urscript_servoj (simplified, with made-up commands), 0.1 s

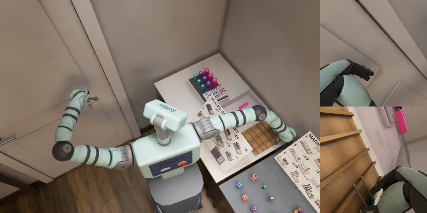R joints 5 92 -122 59 64 85 -13, 21 -755 22, 9 -34 -94, 98 19 2, 13, tips 13 22 105, 12 59 105, 5 37 58. L joints 4 135 13 112 131 -58 50, 440 330 414, 0 0 -100, -100 0 0, 81, tips 13 10 103, 18 -89 104, 3 -90 105. Torso joints 276. Base. Camera -431 72 1617, 49 -9 -87, -32 -95 -8
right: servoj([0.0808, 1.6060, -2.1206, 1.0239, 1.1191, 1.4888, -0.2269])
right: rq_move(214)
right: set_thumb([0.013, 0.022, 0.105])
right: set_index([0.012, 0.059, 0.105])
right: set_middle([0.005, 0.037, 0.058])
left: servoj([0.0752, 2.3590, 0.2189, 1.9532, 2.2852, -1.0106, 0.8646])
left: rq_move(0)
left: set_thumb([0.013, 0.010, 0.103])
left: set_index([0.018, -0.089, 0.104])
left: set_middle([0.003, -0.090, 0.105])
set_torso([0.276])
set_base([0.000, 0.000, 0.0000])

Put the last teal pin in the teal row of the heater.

right: servoj([0.0874, 1.6366, -2.1192, 1.0553, 1.1039, 1.4894, -0.2319])
right: rq_move(255)
right: set_thumb([0.013, 0.027, 0.104])
right: set_index([0.013, 0.054, 0.104])
right: set_middle([0.005, 0.036, 0.058])
set_base([0.000, 0.000, 0.0003])
